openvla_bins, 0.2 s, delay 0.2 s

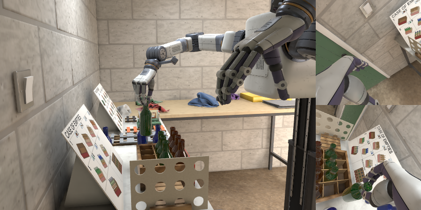R -49 -14 1148, 0 98 18, -53 15 -83, 16, tips 14 31 124, 23 62 125, 6 62 125, -10 42 56, -22 42 51. L 172 -18 496, 2 98 19, 99 -4 12, 96, tips 15 12 123, 21 -106 124, 4 -106 125, -13 -107 122, -28 -104 102. Base. Camera 467, -2 -98 -19

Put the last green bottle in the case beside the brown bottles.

137 129 122 128 128 128 1 128 128 128 128 128 128 128 128 128 128 128 128 128 128 128 128 128 128 128 128 128 255 128 128 128 128 128 128 128 128 128 128 128 128 128 128 128 128 128 128
